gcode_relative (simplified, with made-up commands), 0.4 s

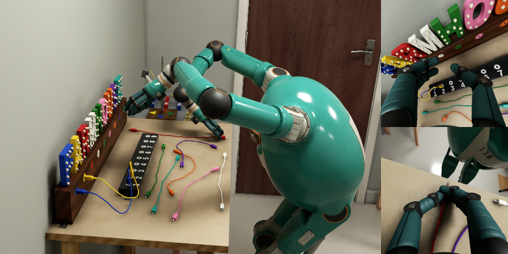R 309 -150 874, -71 6 -70, -23 93 30, 0, tips 0 -8 144, 12 -2 142, -12 13 148. L 616 174 1084, 71 9 -69, -32 -84 -44, 22, tips 0 20 145, 12 -19 147, -12 -20 147. Base. Camera 277 1858 1744, 7 -92 -39, -100 -9 3

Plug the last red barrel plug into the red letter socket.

T1 G91 G1 X3.5 Y-1.4 Z27.9 A4.8 B-5.5 C2.8 S0.0
T1 M100 (thumb) 0.0 -3.7 2.7
T1 M100 (index) 0.0 3.0 2.5
T1 M100 (middle) 0.0 2.0 1.3
T2 G91 G1 X8.2 Y-62.5 Z-23.3 A-1.3 B-0.2 C-0.6 S22.5
